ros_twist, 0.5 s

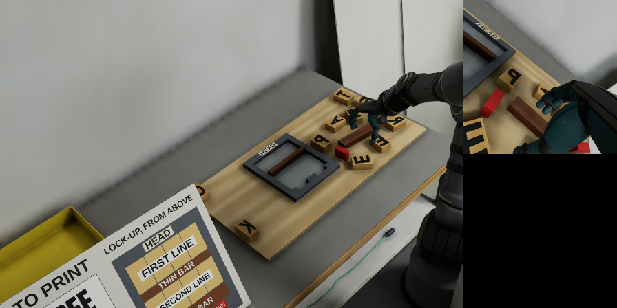R 454 -253 75, 3 11 -99, 99 -14 2, 59, tips 13 3 105, 18 75 105, 3 75 105. Base. Camera -239 719 1082, 59 -45 -67, -67 -74 -9

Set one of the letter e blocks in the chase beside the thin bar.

twist: {linear: {x: -0.034, y: -0.052, z: -0.016}, angular: {x: -0.13, y: 0.04, z: -0.06}}
gripper: {position: 0.059}
thumb: {thumb_x: 0.000, thumb_y: 0.000, thumb_z: 0.000}
index: {index_x: 0.000, index_y: 0.000, index_z: 0.000}
middle: {middle_x: 0.000, middle_y: 0.000, middle_z: 0.000}
cmd_vel: {linear: {x: 0.000, y: 0.000}, angular: {z: 0.000}}
